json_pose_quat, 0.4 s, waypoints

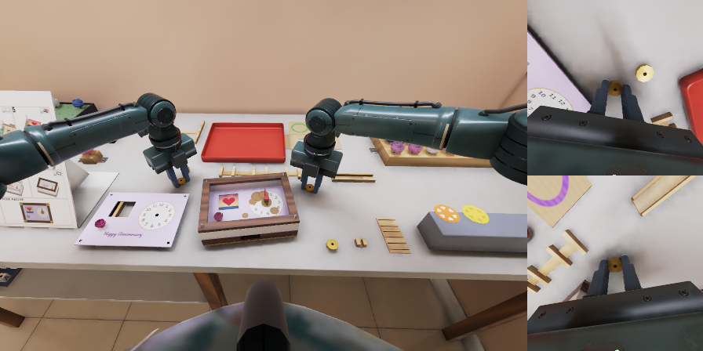R 527 -125 16, 1 0 -100, -43 -90 0, 22. L 551 228 16, 0 0 -100, 72 -69 0, 22. Base. Head 0 44. Camera 111 0 457, 72 0 -69, 0 -100 0
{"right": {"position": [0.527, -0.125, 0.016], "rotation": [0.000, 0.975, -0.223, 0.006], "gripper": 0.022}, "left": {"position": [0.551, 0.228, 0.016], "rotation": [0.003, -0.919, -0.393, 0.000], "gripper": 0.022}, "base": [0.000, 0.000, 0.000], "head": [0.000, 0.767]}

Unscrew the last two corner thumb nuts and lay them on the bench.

{"right": {"position": [0.527, -0.125, 0.014], "rotation": [0.001, 0.975, -0.223, 0.005], "gripper": 0.036}, "left": {"position": [0.551, 0.228, 0.013], "gripper": 0.036}}
